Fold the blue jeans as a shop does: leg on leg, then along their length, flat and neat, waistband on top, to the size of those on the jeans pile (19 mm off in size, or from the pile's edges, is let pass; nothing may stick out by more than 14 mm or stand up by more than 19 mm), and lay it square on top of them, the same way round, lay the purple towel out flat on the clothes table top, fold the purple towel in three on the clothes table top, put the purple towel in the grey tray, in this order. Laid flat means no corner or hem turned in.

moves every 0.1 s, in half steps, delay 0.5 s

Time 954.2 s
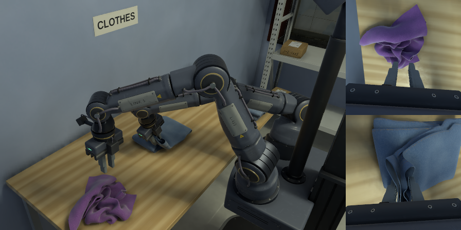C534 R492700505522593530559463572024e556631493 L456670428500600500560500580022e531585429

R495498489494500505500
R495498491494500505500
R495498489492500506500
R494498488492500506500
R492498488492500506500
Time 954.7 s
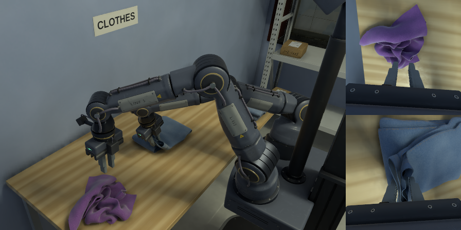C534 R490700503519595526560468573024e556630494 L456670428500600500560500580022e531585429

R492498488492500506500
R491498487492500506500
R493500486492500506500
R492500484490500507500
R490498485490500507500
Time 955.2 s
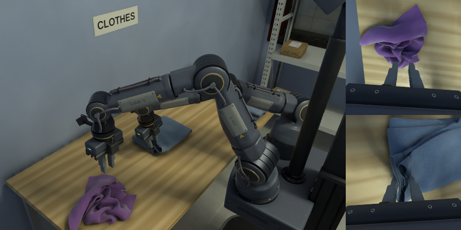C534 R488700500514597520562476575024e556629495 L456669428500600500560500580022e531585429

R488496486492500506500
R490498485492500506500
R493496486492500506500
R495492487492500506500
R496482488
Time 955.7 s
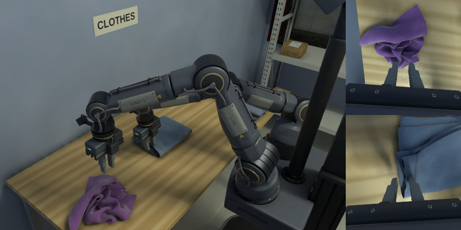C534 R485700496509599512563485577024e557628496 L456669428500600500560500580022e531585429

R499472489497500504500
R503466489497500504500
R507462492496500502500
R511460495496498502500
R514464497
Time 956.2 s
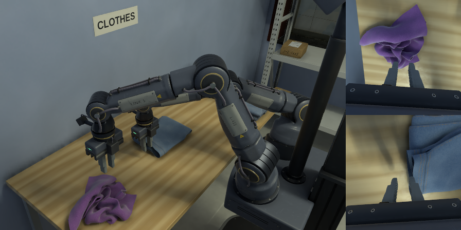C534 R482699492504600505563494577024e557627497 L456669428500600500560500580022e531585429

R521464502498498501500
R529464508498498501500
R535464511498498501500
R538464512498498501500
R540466516498498501500
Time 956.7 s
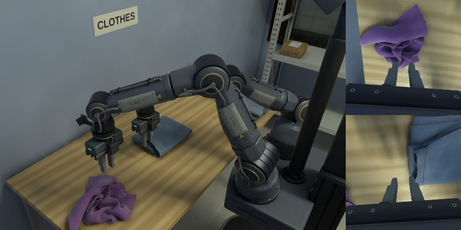C534 R483690490501600502563497578024e559622497 L456670428500600500560500580022e531585429

R540468517e535454502
R541468519500498500500e535458502
R540468517
R538472517498498501500
R534476514
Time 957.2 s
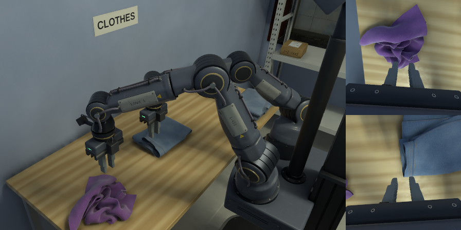C534 R490681492500600501561499579024e566609498 L456669428500600500560500580022e531585429

R521484510
hold
hold
R503500501
R503500501500498500500
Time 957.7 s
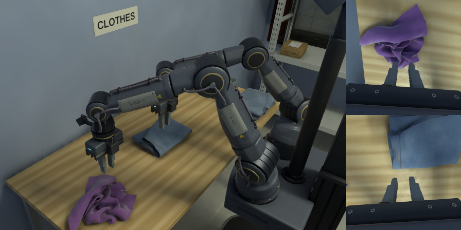C534 R500673497500600499560501580024e576597500 L456669428500600500559500580022e531585429

R498500501500492500500
R493500504500486500500
R490502503500482500500
R490504503501480502500
R488504504501480502500
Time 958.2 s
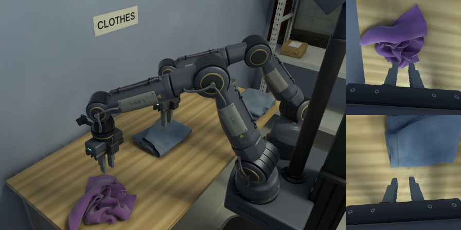C534 R502672498500600499560500580024e578595501 L456670428500600500559500580022e531585429

R487504505500478500500
R487506505500474500500
R487508505500472500500
R485508506500472500500
R484510504500470500503
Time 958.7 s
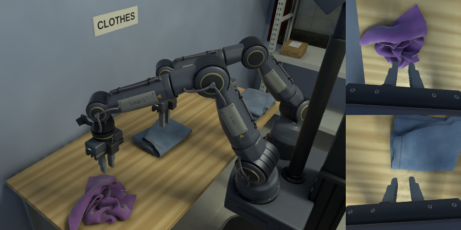C534 R499673498500600500547500588024e576596502 L456669428500600500560500580022e531585429

R487512505500470500500
R487512505500468500500
R486512503500466500500
R485514506500466500503
R487516505498466501500
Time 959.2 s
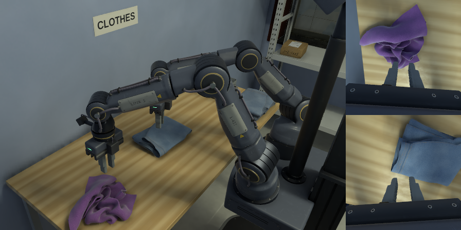C534 R494675499500600500524500597024e572601504 L456669428500600500560500580022e531585429

R487516505499464503500
R488516504501464502500
R488516504500464500500
R490518503500464500500
R491518505500464500500
